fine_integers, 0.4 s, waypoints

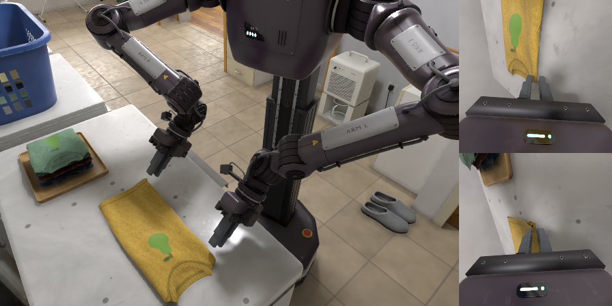R 431 -175 38, 66 -20 -72, -69 21 -69, 14. L 515 111 37, 66 -20 -72, -69 21 -69, 15. Base. Camera 837 362 665, -62 -42 -66, -56 83 0
43108,-17486,3755,-15310,20617,-8295,1450,51500,11065,3703,-15268,20609,-8301,1471,0,0,0

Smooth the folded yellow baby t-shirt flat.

42033,-17185,5333,-15493,20775,-8059,1450,50449,11424,5269,-15393,20808,-8048,1471,-3,0,-2
